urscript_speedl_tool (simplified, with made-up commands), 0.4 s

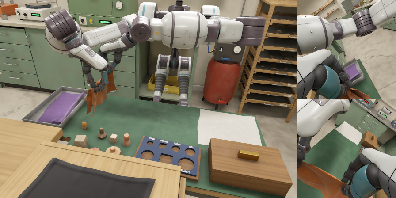R -202 406 744, -12 99 3, 97 12 -22, 0, tips 22 50 151, 30 69 154, 6 69 153. L -171 404 896, -17 99 1, 97 17 -16, 0, tips 11 -57 150, 30 -61 152, 5 -74 157. Camera 576, 1 53 85, 100 -3 0

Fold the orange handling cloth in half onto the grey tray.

right: speedl(in_tool([-0.016, -0.105, 0.008, 0.07, 0.00, 0.00]), a=5)
right: rq_move(255)
right: set_thumb([0.000, 0.000, 0.000])
right: set_index([0.000, 0.000, 0.000])
right: set_middle([0.000, 0.000, 0.000])
left: speedl(in_tool([-0.008, -0.104, 0.016, 0.10, -0.04, -0.14]), a=5)
left: rq_move(255)
left: set_thumb([0.000, 0.000, 0.000])
left: set_index([0.000, 0.000, 0.000])
left: set_middle([0.000, 0.000, 0.000])
